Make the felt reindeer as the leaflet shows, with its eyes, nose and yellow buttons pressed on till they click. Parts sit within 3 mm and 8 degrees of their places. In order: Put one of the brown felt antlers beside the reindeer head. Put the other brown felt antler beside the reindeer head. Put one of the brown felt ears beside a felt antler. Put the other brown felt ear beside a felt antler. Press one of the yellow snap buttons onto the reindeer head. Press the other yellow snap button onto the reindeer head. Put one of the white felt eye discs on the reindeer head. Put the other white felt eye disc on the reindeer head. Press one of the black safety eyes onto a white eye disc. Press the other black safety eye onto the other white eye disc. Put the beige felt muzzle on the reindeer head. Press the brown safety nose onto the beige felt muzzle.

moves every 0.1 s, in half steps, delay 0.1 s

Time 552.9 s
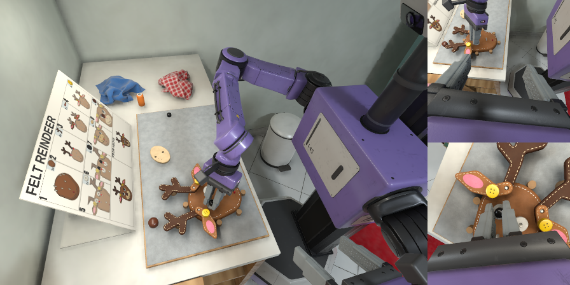C549 R505650324480593469416500555017e518599425 L552604284469555577595518525094e630629225

R500522500
R500528500
R500530500
R498502499500500500500
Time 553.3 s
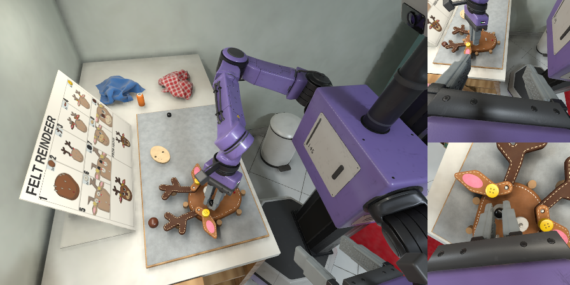C549 R505651324479593469416500555017e518600426 L553604284469555577595518525094e630629225

R498502499501500498500
hold
hold
hold
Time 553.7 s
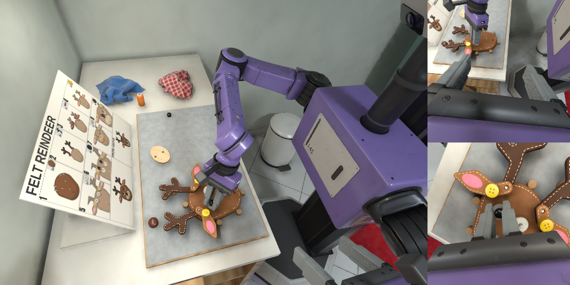C549 R505651324480593469416500555017e518600426 L552604283469555577595518525094e630630225

hold
R498502499500500500510
R500502500500500500507
hold
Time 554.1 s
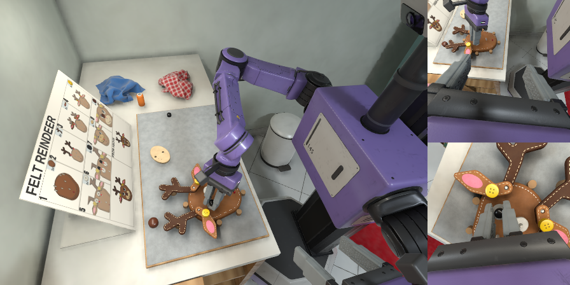C549 R505651324480593469416500555026e518600425 L552604284469555577595518525094e630629225

hold
hold
R500486500
R499462502
R485454528501508498500
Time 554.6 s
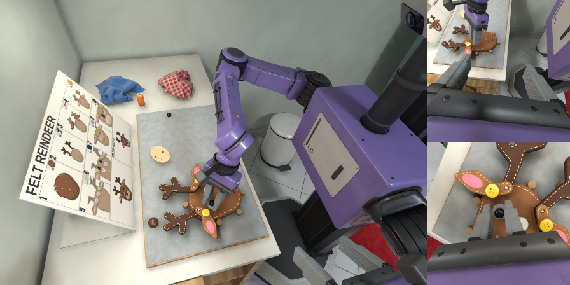C549 R505650324480593469416500555024e518599425 L552604283469555577595518525094e630629225

R466464571503520495500
R449484607504532493500
R439496627506538494503
R435504634505542496500
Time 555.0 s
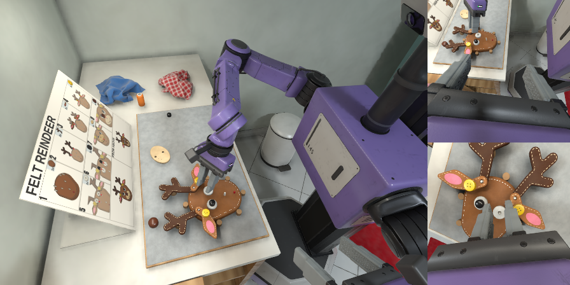C549 R499644338478594473425501566024e521596434 L552604283469555577595518525094e630629225

R435506634505542496500
R434506636505542496500
R436506637505542496500
R436506637504542498500
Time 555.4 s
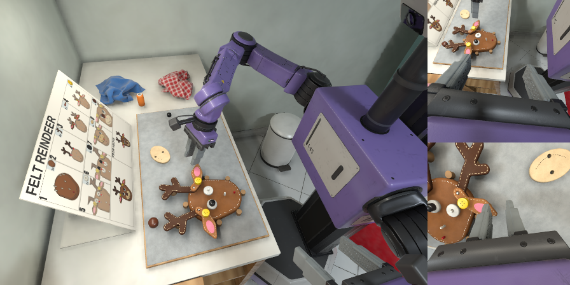C549 R487645362475595482444501583027e528597450 L552604283469555577595518525094e630629225

R434506636503544499503
R434506636503544499500e542518558
R434506636504544500500
R434508636503542502500
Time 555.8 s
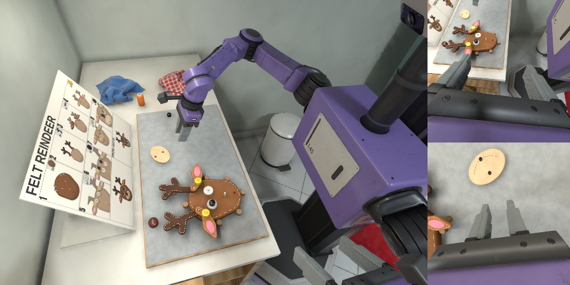C549 R476646387472595490469501595030e536599462 L552604283469555577595518525094e630629225

R434508636502542504500
R436512632502540504500
R440516625501538505500
R452524602502532504500
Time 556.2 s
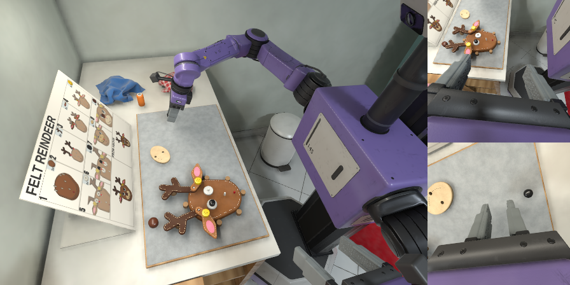C549 R465647412469595498494500600030e543602469 L552604284469555577595518525094e630629225

R465532573501524503500
R480528541501514503500
hold
hold
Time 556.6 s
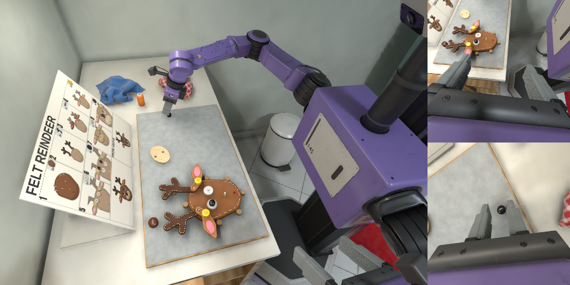C549 R459652424467595503507500600030e545604472 L552604284469555577595518525094e630629225

hold
R500502500
R500514500
R502526501500500500497
R503530499
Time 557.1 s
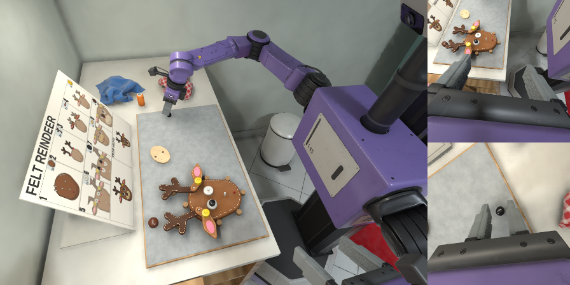C549 R459653425467594503508500600030e546604472 L552604283469555577595518525094e630629225

R500524500
R500514500
R500506500
hold
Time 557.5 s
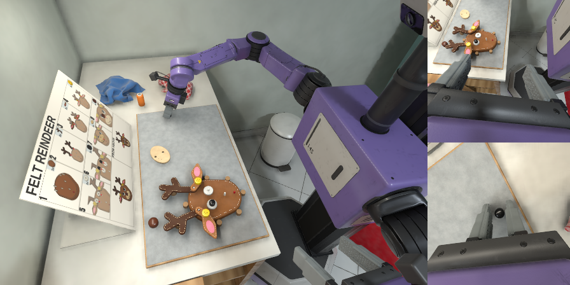C549 R459658425467594503508500600027e546606472 L552604284469555577595518525094e630629225

R500500500500500500496
hold
R500500500500500500496
hold
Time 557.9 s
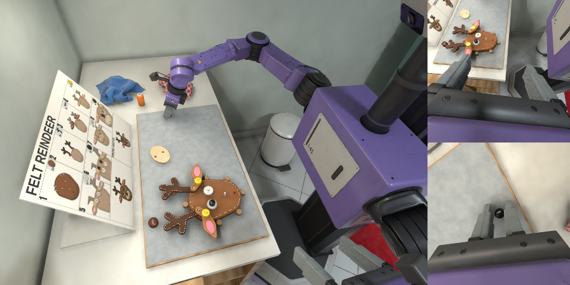C549 R459658425467594503508500600023e546606472 L552604284469555577595518525094e630629225

R500500500500500500496
hold
hold
hold
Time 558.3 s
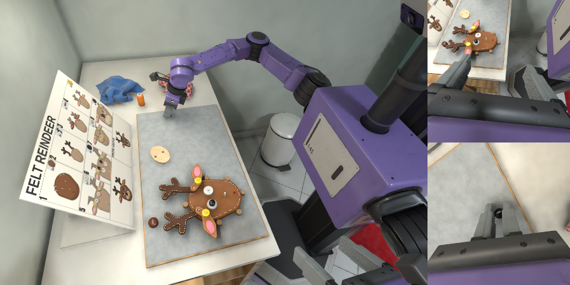C549 R459658425467594503508500600018e546606472 L552604284469555577595518525094e630629225

R501476498500500500491
R503452495500498500491
R508420484500496500491
R516404470501490498500
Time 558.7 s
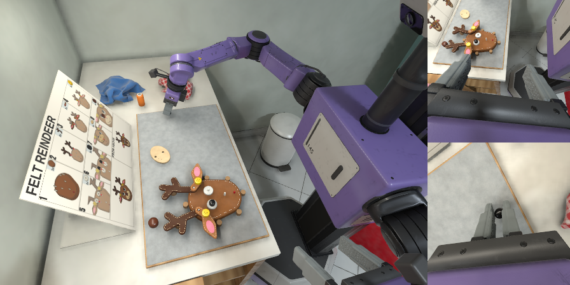C549 R460653424467594503507500600017e546605472 L552604284469555577595518525094e630629225

R528404442501482498500e485470482
R541418417500474496500e484474481
R552446396500468496500
R559470384500462496500
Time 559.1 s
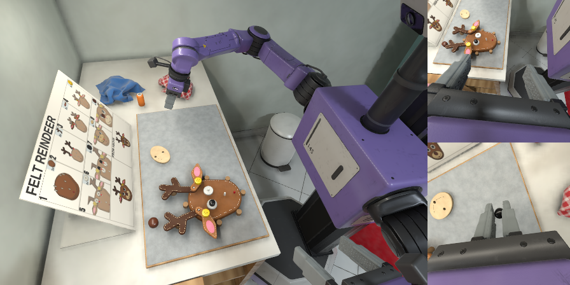C549 R465636413468595499495499600017e544599470 L552604284469555577595518525094e630629225

R562490378500460496500
R563498377500460496500
R563500377499460497500
R563502377498460499500
